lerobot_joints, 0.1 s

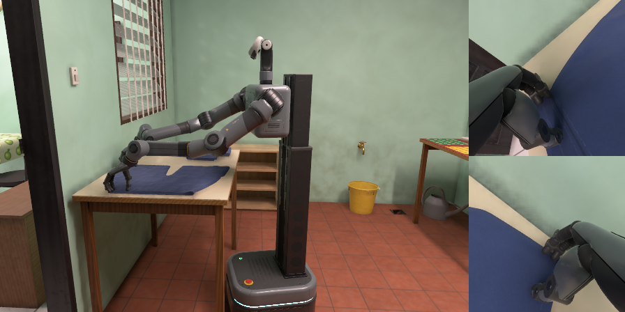R joints 51 30 -40 43 34 -47 35, 773 -325 19, 0 0 -100, 98 -21 0, 52, tips 17 13 123, 27 81 125, 6 81 124, -16 81 121. L joints 49 12 -31 49 24 -52 18, 755 106 17, 0 0 -100, -97 22 0, 52, tips 17 -12 123, 27 -81 124, 6 -81 124, -16 -82 121. Torso joints 641. Base. Camera 461 1630 520, -15 -96 -23, -99 16 0
{"right_j1.pos": 50.7, "right_j2.pos": 30.2, "right_j3.pos": -39.6, "right_j4.pos": 43.1, "right_j5.pos": 34.1, "right_j6.pos": -47.2, "right_j7.pos": 34.6, "right_grip.pos": 54, "right_thumb_x.pos": 16.6, "right_thumb_y.pos": 12.9, "right_thumb_z.pos": 123.2, "right_index_x.pos": 26.7, "right_index_y.pos": 81.1, "right_index_z.pos": 124.5, "right_middle_x.pos": 5.6, "right_middle_y.pos": 81.1, "right_middle_z.pos": 124.4, "right_ring_x.pos": -15.6, "right_ring_y.pos": 81.0, "right_ring_z.pos": 121.2, "left_j1.pos": 49.4, "left_j2.pos": 12.0, "left_j3.pos": -31.0, "left_j4.pos": 49.1, "left_j5.pos": 24.4, "left_j6.pos": -51.7, "left_j7.pos": 18.1, "left_grip.pos": 54, "left_thumb_x.pos": 16.7, "left_thumb_y.pos": -12.3, "left_thumb_z.pos": 122.8, "left_index_x.pos": 26.7, "left_index_y.pos": -80.8, "left_index_z.pos": 123.9, "left_middle_x.pos": 5.6, "left_middle_y.pos": -80.8, "left_middle_z.pos": 123.9, "left_ring_x.pos": -15.7, "left_ring_y.pos": -81.7, "left_ring_z.pos": 121.1, "t1.pos": 640.9, "forward.pos": 0.0, "left.pos": 0.0, "turn_left.pos": 0.0}

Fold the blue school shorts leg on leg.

{"right_j1.pos": 51.3, "right_j2.pos": 29.7, "right_j3.pos": -39.8, "right_j4.pos": 41.6, "right_j5.pos": 34.5, "right_j6.pos": -46.6, "right_j7.pos": 34.1, "right_grip.pos": 54, "right_thumb_x.pos": 16.6, "right_thumb_y.pos": 12.7, "right_thumb_z.pos": 123.1, "right_index_x.pos": 26.2, "right_index_y.pos": 81.3, "right_index_z.pos": 124.4, "right_middle_x.pos": 5.6, "right_middle_y.pos": 80.7, "right_middle_z.pos": 124.6, "right_ring_x.pos": -15.8, "right_ring_y.pos": 80.8, "right_ring_z.pos": 121.1, "left_j1.pos": 49.9, "left_j2.pos": 11.5, "left_j3.pos": -31.3, "left_j4.pos": 47.2, "left_j5.pos": 25.1, "left_j6.pos": -51.1, "left_j7.pos": 17.7, "left_grip.pos": 57, "left_thumb_x.pos": 17.5, "left_thumb_y.pos": -12.1, "left_thumb_z.pos": 123.4, "left_index_x.pos": 26.7, "left_index_y.pos": -82.7, "left_index_z.pos": 124.9, "left_middle_x.pos": 5.6, "left_middle_y.pos": -82.9, "left_middle_z.pos": 124.7, "left_ring_x.pos": -15.8, "left_ring_y.pos": -81.5, "left_ring_z.pos": 121.1, "t1.pos": 640.6, "forward.pos": 0.0, "left.pos": 0.0, "turn_left.pos": 0.0}
